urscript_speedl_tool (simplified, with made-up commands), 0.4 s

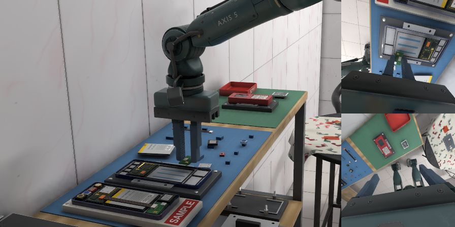R 301 100 1353, 0 100 0, 67 0 75, 110. L 17 337 879, 0 100 -1, -89 0 45, 19. Camera 382, -1 28 96, 100 4 0

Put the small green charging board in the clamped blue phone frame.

right: speedl(in_tool([0.000, 0.000, 0.000, 0.00, 0.00, 0.00]), a=5)
right: rq_move(0)
left: speedl(in_tool([0.101, -0.065, 0.016, 0.01, 0.00, -0.04]), a=5)
left: rq_move(217)
